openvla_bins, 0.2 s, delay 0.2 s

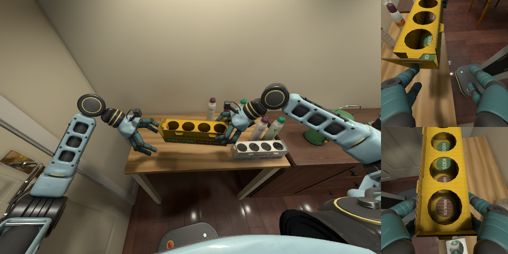R 117 22 509, -57 50 65, 9 -74 66, 67, tips 19 -40 125, 19 42 130, -19 43 130, -19 -40 129. L -142 48 498, 71 50 50, -6 74 -67, 89, tips 19 53 131, 19 -53 131, -19 -53 131, -19 53 131. Base. Head -12 48. Camera 617, 0 -67 -75

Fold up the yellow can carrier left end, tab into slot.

128 128 128 128 128 128 118 128 128 128 128 128 128 128 128 128 128 128 128 129 128 128 128 128 128 203 128 128 128 128 128 127 128 128 128 128 128 128 128 128 128 128 128
